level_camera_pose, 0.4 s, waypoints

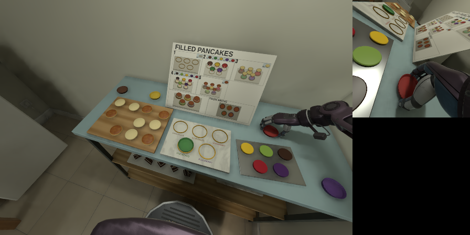R 423 492 322, 0 100 0, -81 0 59, 58, tips 12 6 104, 18 76 105, 3 77 105, -10 72 103, -23 73 92. Base. Camera 504, 0 77 63, 100 0 0
R606623331500600500419500559058t500500500i500500500m500500500r500500500l500500500 B500500500

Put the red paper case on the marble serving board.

R606620331500600500419500559054t501502500i500497500m500498500r500499500l500499500
